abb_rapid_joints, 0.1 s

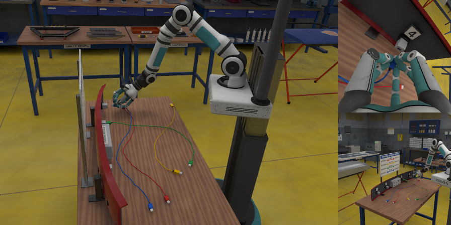R joints 14 47 113 -48 -34 128, 687 -51 81, 71 24 -66, 11 -96 -24, 18, tips 0 -19 142, 13 -5 141, 8 11 140, -8 18 143, -16 -10 143. Torso joints 786. Base. Camera 311 1441 910, 4 -87 -50, -99 -8 7
MoveAbsJ [14.2,47.3,112.8,-47.9,-33.7,127.9], vmax, fine, tool0;
g_MoveTo 18.2;
Set_thumb [0.0,-18.6,142.5];
Set_index [12.8,-4.6,140.5];
Set_middle [7.8,10.9,140.5];
Set_ring [-7.7,17.7,142.6];
Set_little [-15.7,-10.0,142.8];
Set_torso [786.2];
Set_base [0.0,0.0,0.0];

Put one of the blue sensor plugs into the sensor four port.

MoveAbsJ [13.7,47.6,111.6,-48.9,-32.5,128.0], vmax, fine, tool0;
g_MoveTo 14.3;
Set_thumb [0.0,-18.5,142.5];
Set_index [12.6,-4.7,140.4];
Set_middle [7.6,10.8,140.3];
Set_ring [-8.4,11.0,140.0];
Set_little [-13.5,-4.2,140.7];
